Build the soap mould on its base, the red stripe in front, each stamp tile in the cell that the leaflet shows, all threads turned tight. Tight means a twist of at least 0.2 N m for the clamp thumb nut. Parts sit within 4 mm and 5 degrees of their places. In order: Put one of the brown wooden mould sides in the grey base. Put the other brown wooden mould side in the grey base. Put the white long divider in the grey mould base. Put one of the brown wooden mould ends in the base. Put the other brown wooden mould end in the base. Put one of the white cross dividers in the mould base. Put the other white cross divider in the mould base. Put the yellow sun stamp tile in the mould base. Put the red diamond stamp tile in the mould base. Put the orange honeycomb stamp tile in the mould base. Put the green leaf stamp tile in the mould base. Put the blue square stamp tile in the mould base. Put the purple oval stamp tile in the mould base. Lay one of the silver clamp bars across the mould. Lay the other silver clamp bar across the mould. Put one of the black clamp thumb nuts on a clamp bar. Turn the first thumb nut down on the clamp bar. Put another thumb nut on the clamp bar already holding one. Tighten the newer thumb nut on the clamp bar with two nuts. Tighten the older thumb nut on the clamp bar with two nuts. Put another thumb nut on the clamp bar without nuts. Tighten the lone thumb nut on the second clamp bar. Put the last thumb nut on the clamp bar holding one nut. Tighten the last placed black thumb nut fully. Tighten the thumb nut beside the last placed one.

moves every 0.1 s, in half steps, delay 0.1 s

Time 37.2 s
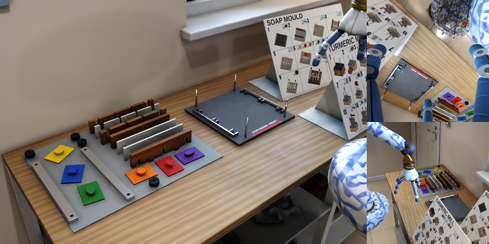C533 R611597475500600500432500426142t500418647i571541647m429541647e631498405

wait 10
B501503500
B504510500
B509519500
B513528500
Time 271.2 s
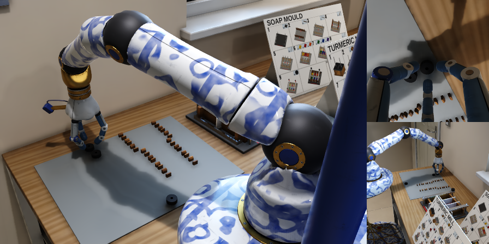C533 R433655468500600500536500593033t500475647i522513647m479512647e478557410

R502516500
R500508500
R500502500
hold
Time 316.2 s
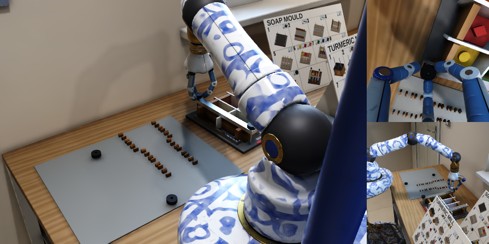C533 R514643518500600501549500413029t500477646i520511646m480512646e513554441

R487468489500492500500t500498501m498500501
R469466475500478500500
R450474459500464500500t500499500
R430486447500454500500
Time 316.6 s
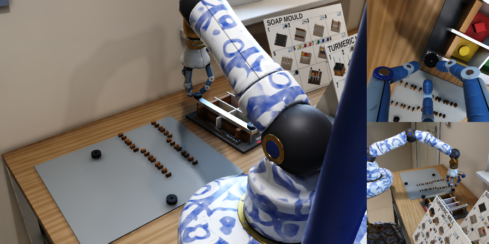C533 R510637515500600501558501418033t500475647i522512646m478512647e511550438

R419494438498446500500
R415498434498444498500
R417500434498444498500
R417500434498444500500
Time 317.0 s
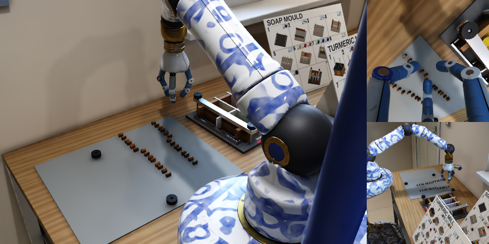C533 R493636502500600501584500446034t500475647i522512646m478512647e504542429

R417500434498444500500
R417498434500444500500
R415500434500444500500
R417506434498444500500
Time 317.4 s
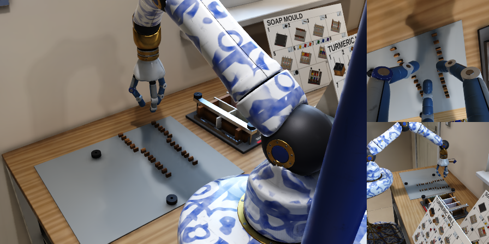C533 R476636488500600501599500485034t500475647i522512646m478512647e498536420

R417512436498444500500
R419520436498444500500
R421528437498446500500
R422534439500448502500
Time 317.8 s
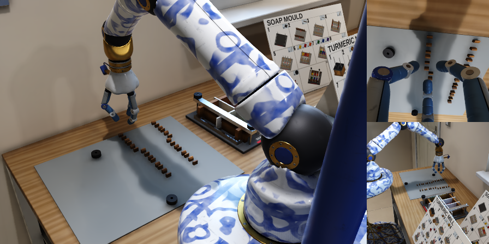C533 R460639476501600500598499521034t500475647i522512646m478512647e493535413

R428538443500452502500
R437540450500458500500
R450534461498466500500
R463526472498476502500
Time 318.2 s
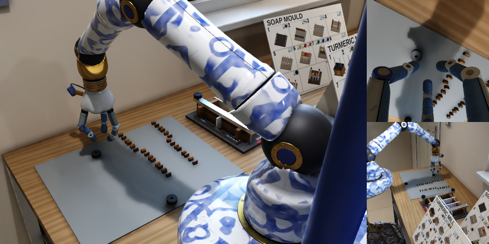C533 R444647463501600500583499556034t500475647i522512646m478512647e486540410

R478516482500484502500
hold
hold
hold
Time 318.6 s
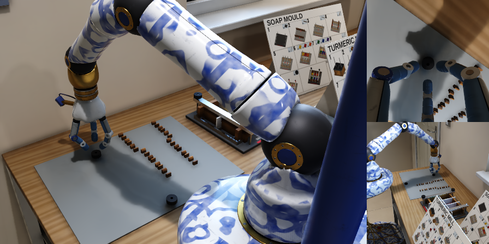C533 R440650460500600500577500564034t500475647i522512646m478512647e484543409

hold
R500510500
R502520500
R502526500
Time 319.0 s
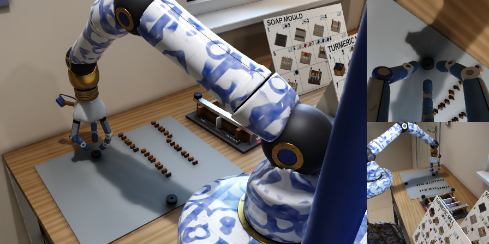C533 R440652460500600500577500564034t500475647i522512646m478512647e484543409

R502528500
R500528500
R500524500
R500516500
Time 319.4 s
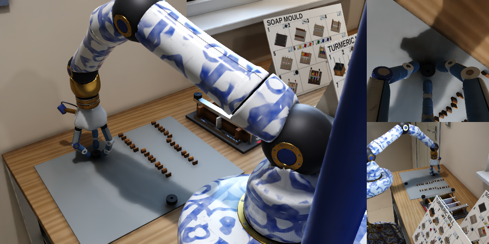C533 R440657460500600500577500564034t500475647i522512646m478512647e483546410

R500508500
hold
hold
Rt500503500i498499500m503499500
Rt500505500i496498500m505498500
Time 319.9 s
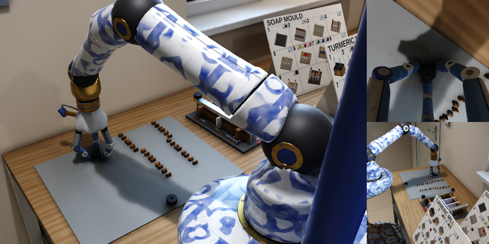C533 R440659460500600500577500564034t500475647i522512646m478512647e482548410

Rt500505500i496498500m505498500
Rt500505500i496498500m505497500
Rt500504500i496498500
Rt500504498i494497497m506496497
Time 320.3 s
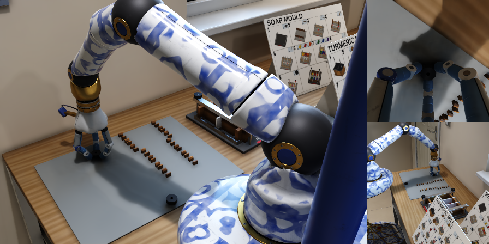C533 R440659460500600500577500564024t500480647i518510647m483510647e482547410

Rt500508496i488493494m512493493
Rt500512494i485491491m516491490
hold
Rm515492492
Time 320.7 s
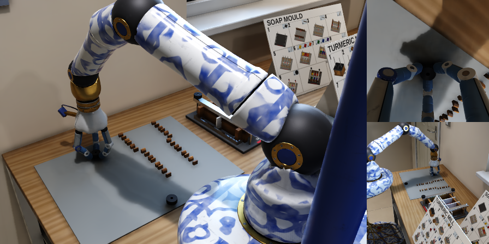C533 R440659460500600500577500564021t500481646i516509646m484509646e482547410

hold
hold
R500484500
R500466500
R502442500
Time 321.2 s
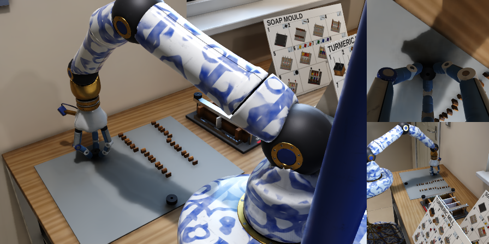C533 R440657460500600500577500564020t500481646i516509646m484509646e483547410

R502426500
R500416500
R500418498500500500500
R500434500
